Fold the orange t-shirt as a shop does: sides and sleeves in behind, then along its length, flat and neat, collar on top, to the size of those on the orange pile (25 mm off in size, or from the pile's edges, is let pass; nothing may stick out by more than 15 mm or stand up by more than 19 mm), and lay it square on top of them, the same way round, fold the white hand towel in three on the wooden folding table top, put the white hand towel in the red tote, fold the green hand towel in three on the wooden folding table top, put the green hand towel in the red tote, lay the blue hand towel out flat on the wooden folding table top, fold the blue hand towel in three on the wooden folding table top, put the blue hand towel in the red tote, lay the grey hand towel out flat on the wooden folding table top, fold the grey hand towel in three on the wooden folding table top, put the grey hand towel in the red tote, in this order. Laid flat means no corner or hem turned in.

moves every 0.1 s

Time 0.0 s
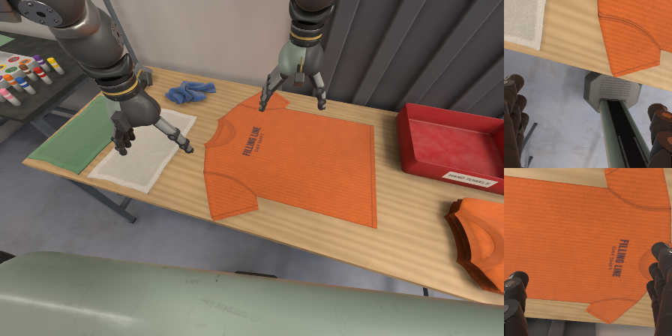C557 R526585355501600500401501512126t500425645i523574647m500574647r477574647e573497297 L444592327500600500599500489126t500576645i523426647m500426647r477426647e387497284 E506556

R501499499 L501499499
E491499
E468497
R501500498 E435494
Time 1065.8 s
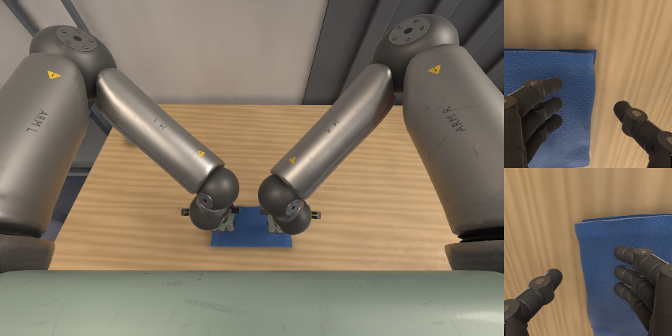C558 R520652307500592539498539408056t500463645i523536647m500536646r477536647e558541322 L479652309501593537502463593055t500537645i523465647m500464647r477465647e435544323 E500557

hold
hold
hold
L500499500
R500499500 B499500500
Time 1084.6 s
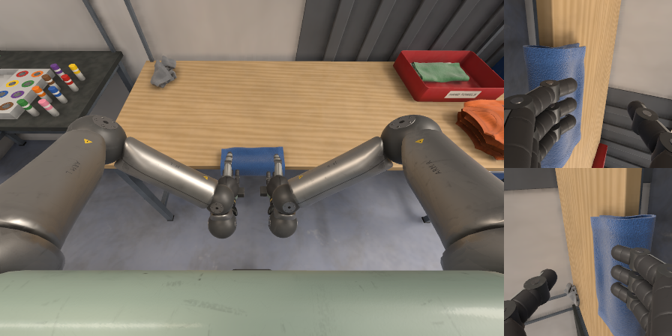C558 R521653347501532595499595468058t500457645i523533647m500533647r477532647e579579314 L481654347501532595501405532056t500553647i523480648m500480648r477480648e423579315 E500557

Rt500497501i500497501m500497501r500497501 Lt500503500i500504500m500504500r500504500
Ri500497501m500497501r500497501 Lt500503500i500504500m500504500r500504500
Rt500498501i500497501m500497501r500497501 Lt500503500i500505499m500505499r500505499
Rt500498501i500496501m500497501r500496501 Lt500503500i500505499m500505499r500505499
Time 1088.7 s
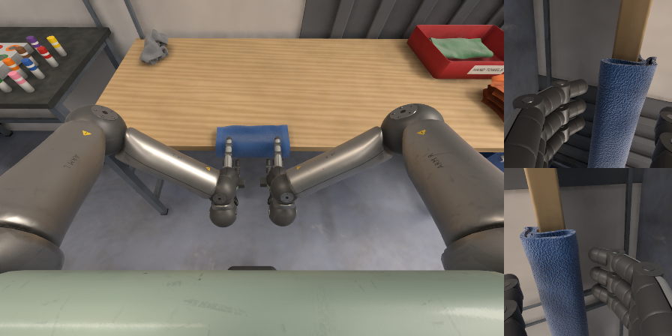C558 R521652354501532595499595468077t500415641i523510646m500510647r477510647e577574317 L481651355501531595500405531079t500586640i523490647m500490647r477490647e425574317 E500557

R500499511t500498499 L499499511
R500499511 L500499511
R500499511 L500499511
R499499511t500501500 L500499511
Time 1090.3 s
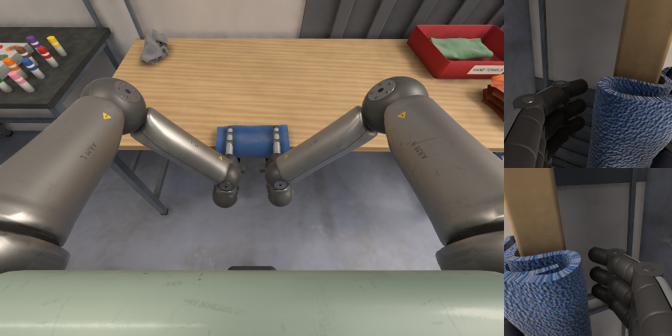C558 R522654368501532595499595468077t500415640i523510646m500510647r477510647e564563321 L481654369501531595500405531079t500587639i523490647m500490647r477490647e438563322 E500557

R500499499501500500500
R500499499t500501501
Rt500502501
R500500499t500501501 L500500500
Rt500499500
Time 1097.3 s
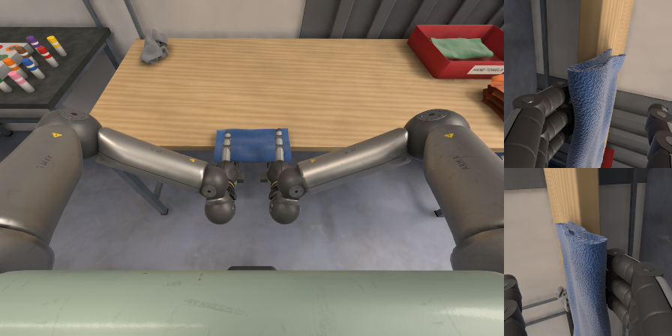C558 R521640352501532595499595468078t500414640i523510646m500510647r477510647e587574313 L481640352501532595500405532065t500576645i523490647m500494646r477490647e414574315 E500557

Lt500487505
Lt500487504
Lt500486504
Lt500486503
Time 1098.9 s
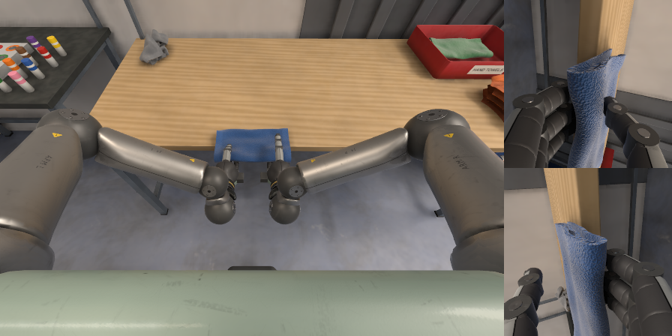C558 R521640352501532595499595468049t500440651i523510646m500507646r477510647e587574313 L481640352501532595500405532012t500523653i523490647m500494646r477490647e414574315 E500557

Rt500513503 Lt500496498
Rt500514502 Lt500496498
Rt500514501 Lt500495498
Rt500514501 Lt500494498
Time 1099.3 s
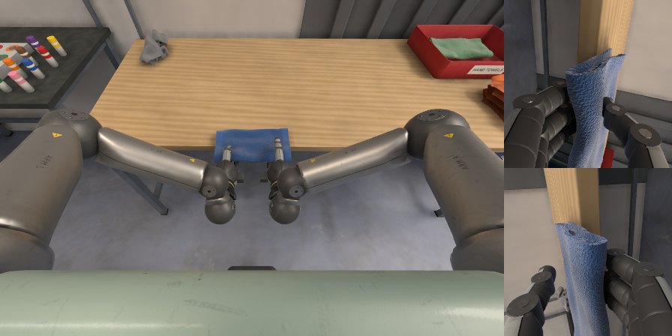C558 R521640352501532595499595468036t500453654i523510646m500507646r477510647e587574313 L481640352501532595500405532009t500520651i523490647m500493646r477490647e414574315 E500557

Rt500514500 Lt500494498
Rt500514500 Lt500494498
Rt500511499 Lt500494498
Rt500508499 Lt500494497
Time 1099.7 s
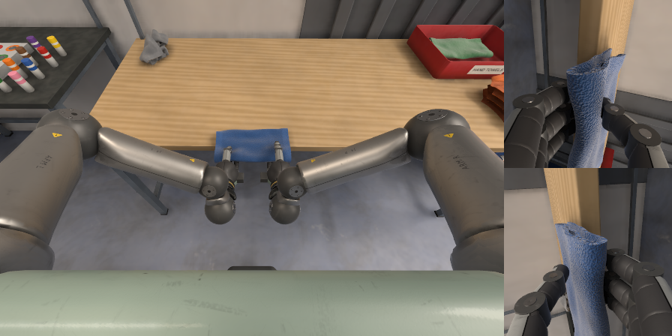C558 R521640352501532595499595468020t500469654i523510646m500507646r477510647e587574313 L481640352501532595500405532007t500517650i523490647m500492646r477490647e414574315 E500557

Rt500506499
Rt500506499 Lt500494497
Rt500505498 Lt500493497
Rt500504498 Lt500492497
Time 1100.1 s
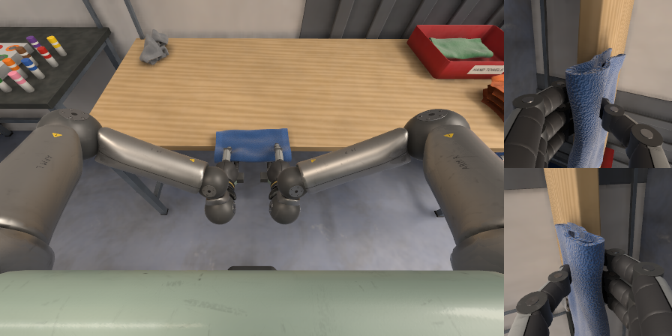C558 R521640352501532595499595468012t500477653i523510646m500507646r477510647e587574313 L481640352501532595500405532007t500516649i523490647m500492646r477490647e414574315 E500557

Rt500504498 Lt500492496
Rt500506498
Rt500506498 Lt500492496
Rt500506498 Lt500492496
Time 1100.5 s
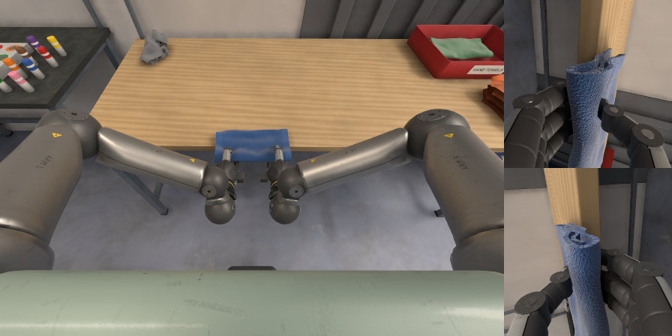C558 R521640352501532595499595468009t500481651i523510646m500507646r477510647e587574313 L481640352501532595500405532006t500514647i523490647m500490646r477490647e414574315 E500557

Rt500506498 Lt500491496
Rt500506497 Lt500491496
Rt500506497 Lt500491496
Rt500515495i500499500m500500501r500498500 Lt500495498i500502500m500501500r500502500
Rt500513495i500495500m500501500r500494499 Li500505500r500506500
Rt500511496r500494500 Li500506500m500501500
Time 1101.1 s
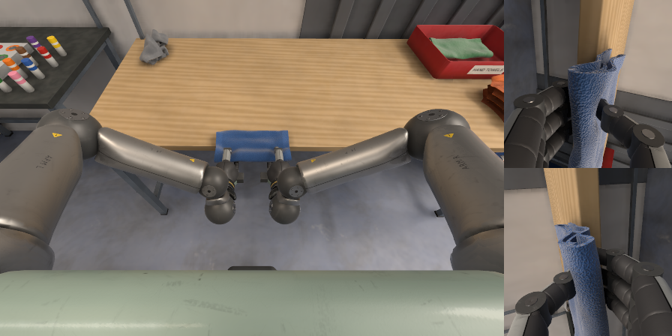C558 R521640352501532595499595468007t500486649i523510647m500510647r477509647e587574313 L481640352501532595500405532007t500513647i523491647m500489647r477491647e414574315 E500557

Ri500495500m500498499r500494500 Li500506499r500506499
Ri500494500m500498500r500494500 Li500506499r500507499
Ri500494499r500494499 Lt500493497i500502499m500503499r500503499
Rt500510496i500498499m500497499r500497498 Lt500487495i500504498m500506498r500505498
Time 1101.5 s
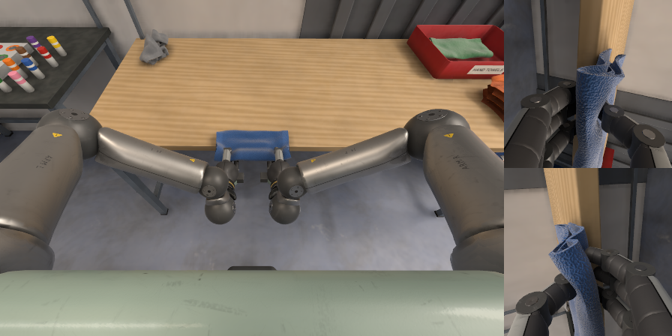C558 R521640352501532595500595468008t500488648i523505647m500513648r477505647e587574313 L481640352501532595500405532007t500513647i523496647m500488647r477495647e414574315 E500557

Rt500515493i500496497m500494497r500494497 L500499499t500483492i500506497m500509497r500507496
Rt500520491i500493497m500491497r500492496 Lt500482492i500507497r500508496
Rt500521490i500492496m500490496r500491496
Rm500490497
Ri500493497
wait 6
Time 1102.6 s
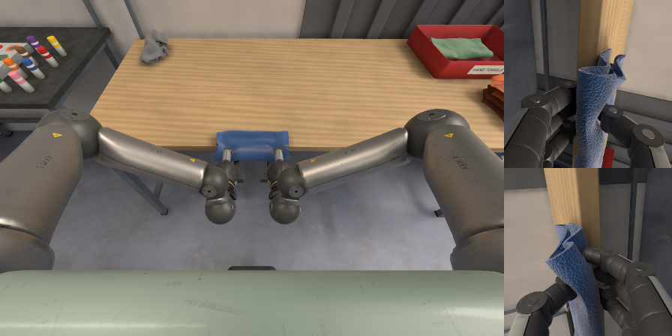C558 R521640352501532595500595468006t500489647i523504646m500513647r477504647e587574313 L481640352501532595500405532007t500513646i523497646m500488647r477496647e414574315 E500557

R500493501 L500493501501500500500
R500487503 L500487503
R500484505501500500500 L501484505502500500500
R500483506502500500500 L501483506
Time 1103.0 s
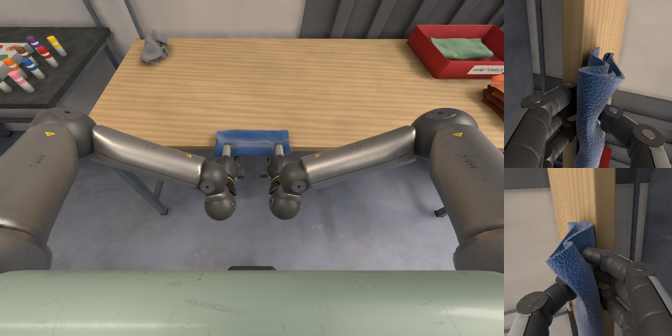C558 R521635354501531595500595469006t500489647i523504646m500513647r477504647e589573313 L481635354501530595501405530007t500513646i523497646m500488647r477496646e412573314 E500557

R499481508 L501481508502500499500
R499481510501500500500 L500481510
R500482512 L500481512501500500500
R500482513501500500500 L500482513
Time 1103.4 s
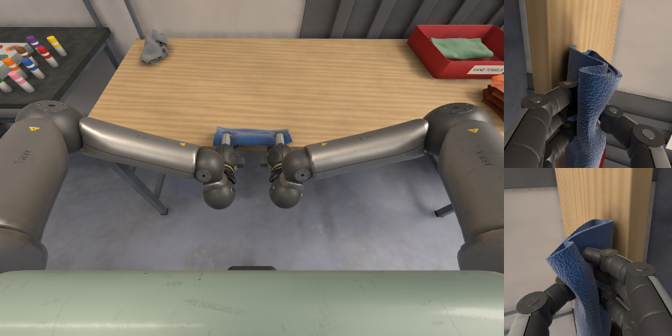C558 R521627359501530595500595470006t500489647i523504646m500513647r477504647e592570313 L481627359501529596500404529007t500513646i523497646m500488647r477496646e410570314 E500557

R500483514 L500483514501500500500
R500484515 L500485515
R500486516 L500486515
R500488515 L500488514
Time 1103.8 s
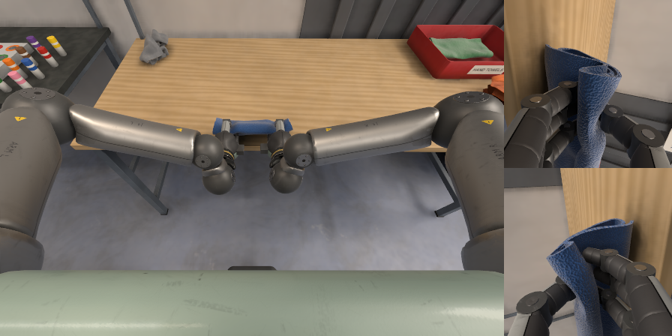C558 R521621366501529596500596471006t500489647i523504646m500513647r477504647e593565313 L481621366501528596500404528007t500513646i523497646m500488647r477496646e409564315 E500557

R500489513 L500489513
R500491510 L500491511
R500494506 L500495505
hold
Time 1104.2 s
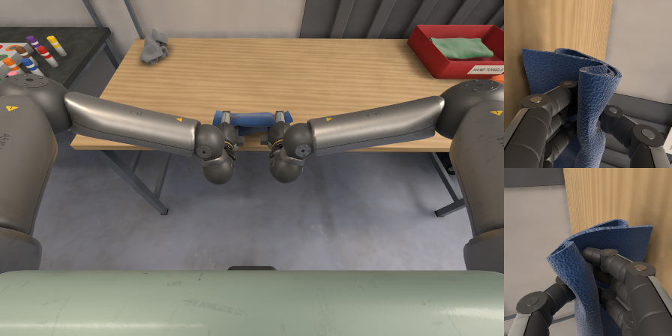C558 R521619370501529596500596471006t500489647i523504646m500513647r477504647e592560315 L481619370501528596500404528007t500513646i523497646m500488647r477496646e410558317 E500557

hold
hold
R500499498
L501499499
R500499498 L501499498
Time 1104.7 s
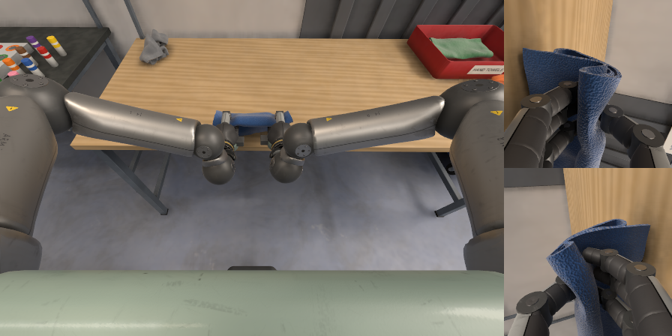C558 R521619370501529596500596471006t500489647i523504646m500513647r477504647e592560315 L482619370501528596500404528007t500513646i523497646m500488647r477496646e410558317 E500557

R500499498 L501499498
hold
hold
hold
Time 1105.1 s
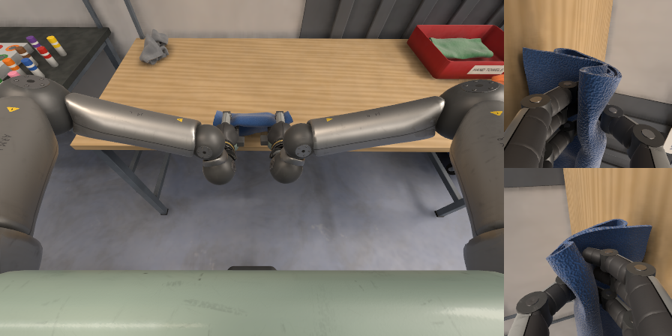C558 R521619370501529596500596471006t500489647i523504646m500513647r477504647e592560315 L482619370501528596500404528007t500513646i523497646m500488647r477496646e410559317 E500557

R500498498 L500497498
R500493498e497493501 L500493498e502491501
R500486499e497485502 L500487499e504483502
R499480499e497478502 L500479499e504477502
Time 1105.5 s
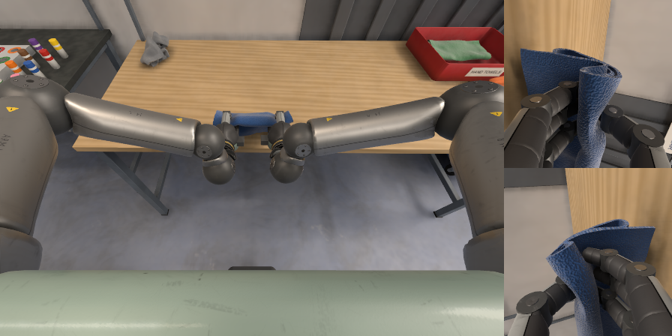C558 R521618370501529596500596471006t500489647i523504646m500513647r477504647e592562314 L482618370501528596500404528007t500513646i523497646m500488647r477496646e410560316 E500557

R499475498e500477500 L500475498e500477500
R500472498e502478499 L501472498e498478499
R500474498e501477500 L501473498e499477500
R500476499e499476501 L500475499e501475501
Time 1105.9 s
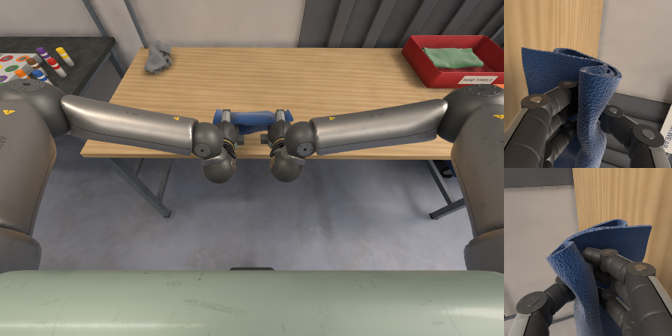C558 R521617370501529596500596471006t500489647i523504646m500513647r477504647e594562314 L482617370501529596500404529007t500513646i523497646m500488647r477496646e409560316 E500557

R500477499501500500500e498476502 L500478499e503475502
R500478499e498477502 L500479499e503476502
R499479498e498477501 L500479498e503477501
R499478498e498477501 L500478498e503476501
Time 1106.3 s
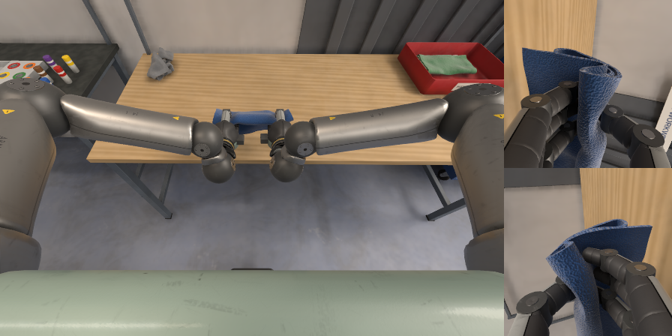C558 R521617370501529596500596471006t500489647i523504646m500513647r477504647e594561314 L482617370502528596500404528007t500513646i523497646m500488647r477496646e409560316 E500557

R500479498e497476502 L500479498e503475502
R500479499e497476502 L500478499e503476502
R500479499e497477502 L500479499e503477502
R500483499e495475503 L500483498e506475503
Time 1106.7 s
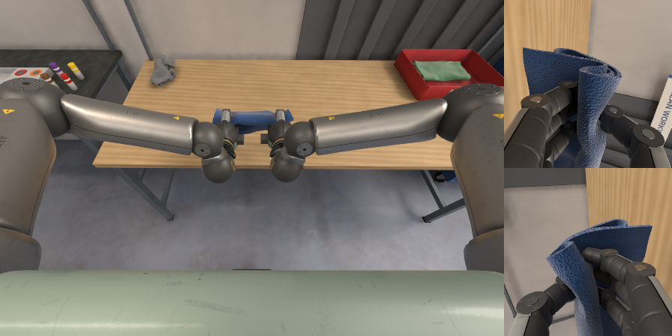C558 R521617370501529596500596471006t500489647i523504646m500513647r477504647e593562314 L482617370501529596500404529007t500513646i523497646m500488647r477496646e409561316 E500557

R500489498e493477504 L501489498e508477504
Le506486503
hold
R499499499
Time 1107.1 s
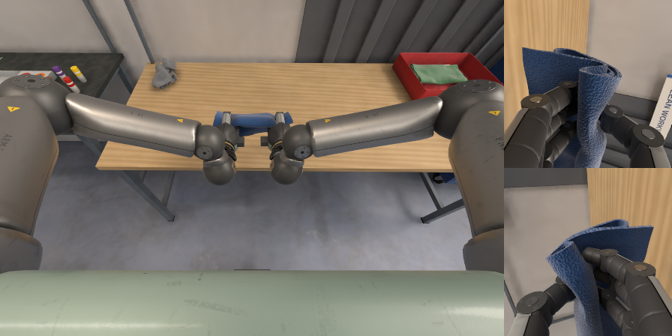C558 R521619370501529596500596471006t500489647i523504646m500513647r477504647e592560315 L482619370501528596500404528007t500513646i523497646m500488647r477496646e411559317 E500557

hold
hold
hold
hold
